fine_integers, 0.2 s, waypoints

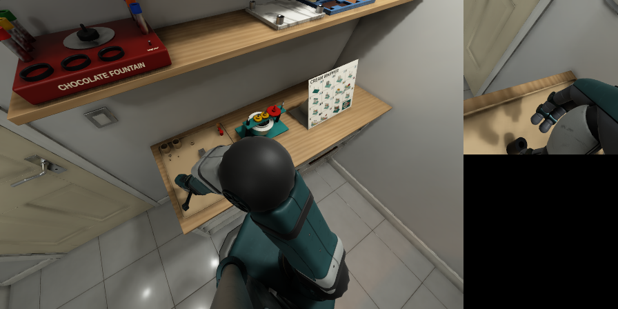R 116 501 71, 0 0 -100, 15 99 0, 33, tips 15 23 125, 24 71 125, 6 71 125. Base. Head 27 59. Camera 0 204 780, 46 24 -86, 46 -89 0
11619,50092,7127,-2288,-31309,-70,3276,1511,2292,12454,2372,7075,12490,635,7061,12526,0,0,0,4776,10309

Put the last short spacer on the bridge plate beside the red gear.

11840,50114,6311,-2268,-31301,-63,3262,1502,2284,12453,2453,7069,12542,637,7058,12530,-1,0,5,4767,10308
